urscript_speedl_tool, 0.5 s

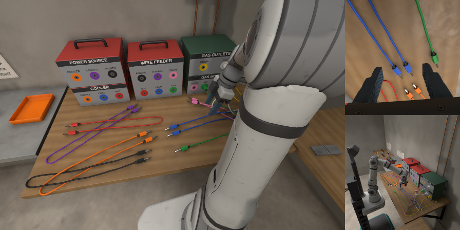R 157 455 475, -30 95 -1, 5 1 -100, 58. Base. Head -15 47. Camera 624, 0 73 69, 100 0 0

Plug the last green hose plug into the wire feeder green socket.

speedl(in_tool([-0.059, 0.121, 0.046, -0.16, 0.10, -0.53]), a=5)
rq_move(121)
set_base([0.000, 0.000, 0.000])
set_head([0.00, 0.00])
